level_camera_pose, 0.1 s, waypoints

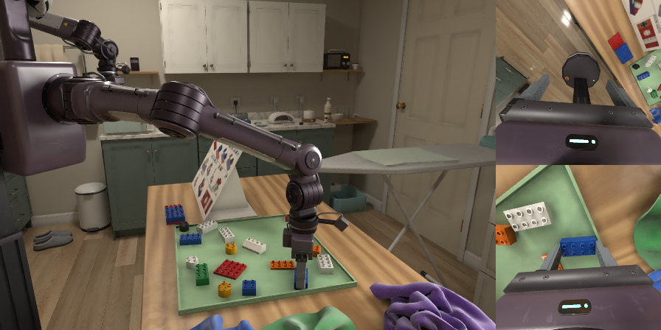R 124 470 708, 0 100 0, -16 0 -99, 63. L -488 128 1209, 0 100 0, 87 0 -49, 110. Base. Camera 497, 0 27 96, 100 1 0
R531618427500600500484500401063 L378532552500600500587500451110 B500500500

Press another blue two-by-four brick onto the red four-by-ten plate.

R531611428501600500485500401054
